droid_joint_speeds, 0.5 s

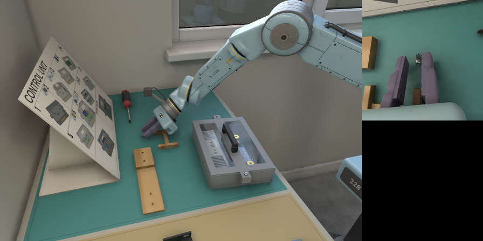R joints 37 64 -8 77 88 52 37, 682 -384 21, 83 12 -54, 13 -99 -1, 20. Torso joints 514. Base. Camera 738 264 495, -21 -80 -57, -97 25 1

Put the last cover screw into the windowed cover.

[0.00, 0.01, 0.00, 0.00, 0.01, 0.00, -0.02, 0.73, 0.000, 0.000, 0.000, 0.000]
